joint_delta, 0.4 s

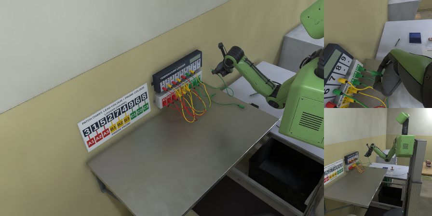R joints 22 23 114 -109 117, 559 -326 206, 67 20 -72, -17 -90 -40, 1, tips 17 35 106, 19 57 108, 7 45 62, -10 43 55. Torso joints 838. Base. Camera 25 794 1030, 48 -59 -65, -81 -57 -8

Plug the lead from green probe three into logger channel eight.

R637463256506386499t504522486i504480486r500499500 B500500500
